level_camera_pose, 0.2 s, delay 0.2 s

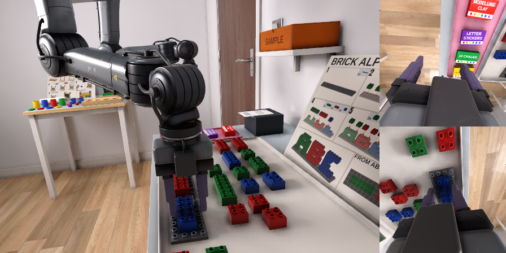R -23 254 373, 0 100 0, -99 0 -12, 44. L -7 181 961, 0 100 0, 0 0 -100, 94. Base. Camera 1062, -2 28 96, 100 7 0
R494563343500600500401500488044 L498545490500600500500500400094 B500500500

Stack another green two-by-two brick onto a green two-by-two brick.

R503562323
